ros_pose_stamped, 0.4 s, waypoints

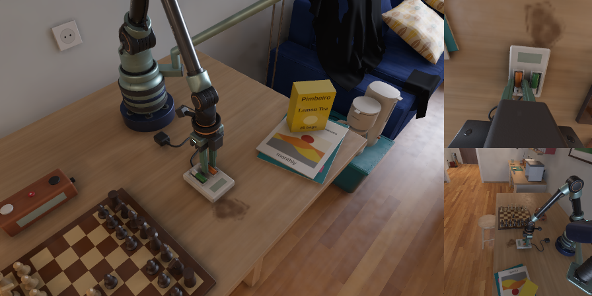R 264 207 40, 0 0 -100, 71 -71 0, 18. Camera 822 240 710, -68 0 -73, 2 100 -1
pose: {position: {x: 0.2638, y: 0.2065, z: 0.0402}, orientation: {x: 0.924, y: 0.382, z: -0.001, w: 0.000}}
gripper: {position: 0.0179}

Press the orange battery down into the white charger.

pose: {position: {x: 0.2639, y: 0.2066, z: 0.0504}, orientation: {x: 0.926, y: 0.377, z: 0.000, w: 0.000}}
gripper: {position: 0.0274}
